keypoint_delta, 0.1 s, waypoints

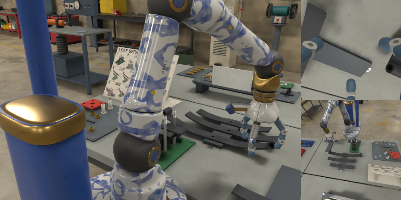R 318 442 725, 3 100 3, 61 -4 79, 95, tips 0 -55 147, 48 28 146, -48 28 146. Base. Camera 1441, -1 38 93, 100 2 0

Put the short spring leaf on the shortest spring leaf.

R523510453493493491487508484t500500500i500500501m500500500 B500500500
